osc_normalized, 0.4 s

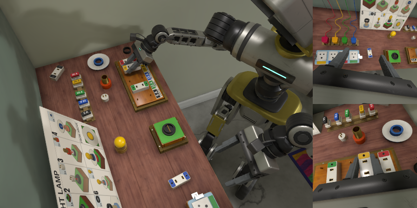R 197 -544 61, 64 -36 -68, -49 -87 0, 31. L 431 34 294, 49 -44 -75, -67 -74 0, 83. Base. Camera 740 50 966, -43 -34 -83, -62 78 0

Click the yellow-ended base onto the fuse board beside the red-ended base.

[-0.006, 0.001, -0.121, 0.004, 0.019, 0.001, 1.00, 0.000, 0.000, 0.000, 0.000, 0.000, 0.000, -0.52, 0.000, 0.000, 0.000]
